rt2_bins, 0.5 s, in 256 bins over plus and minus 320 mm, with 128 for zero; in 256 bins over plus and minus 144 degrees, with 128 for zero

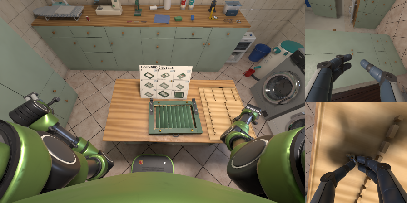R 453 -691 24, -2 1 -100, -41 91 1, 3, tips 0 -10 146, 12 10 147, -12 11 146. L 391 588 423, 64 72 -26, -20 -17 -96, 20, tips 0 19 146, 12 -18 147, -12 -18 147. Base. Camera 99 0 931, 49 1 -87, 2 -100 0

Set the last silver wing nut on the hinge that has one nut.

0 128 128 137 128 128 128 255 128 130 127 128 127 127 128 127 128 128 128 128 128 128 128 215 128 128 128 128 128 128 128 128 128 128 128 128
